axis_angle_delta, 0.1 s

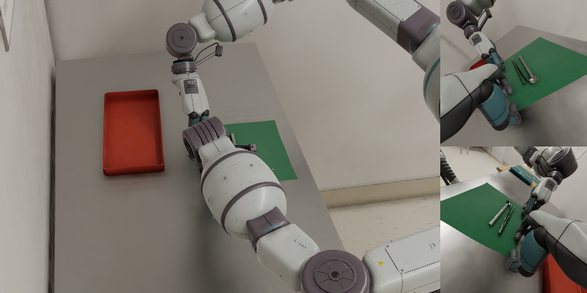R 711 -415 -1, 1 3 -100, -1 100 3, 13, tips 24 35 132, 26 82 135, 9 54 93. L 706 -233 -1, 0 -3 -100, -1 100 -3, 13, tips 24 -35 133, 26 -82 135, 9 -54 93. Base. Camera 873 1093 1135, -11 -78 -61, -99 15 -1

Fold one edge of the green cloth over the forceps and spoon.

right position: -0.1 -0.1 -0.4; rotation: -0.86 0.46 0.20 0.1; gripper: 1.4; thumb: 0.0 -0.1 0.1; index: 0.0 0.1 0.1; middle: 0.0 0.0 0.0
left position: 0.1 0.0 -0.3; rotation: 0.71 0.63 -0.32 0.1; gripper: 1.3; thumb: 0.0 0.0 0.0; index: 0.0 0.0 0.0; middle: 0.0 0.0 0.0
base: 0.0 0.0 0.0
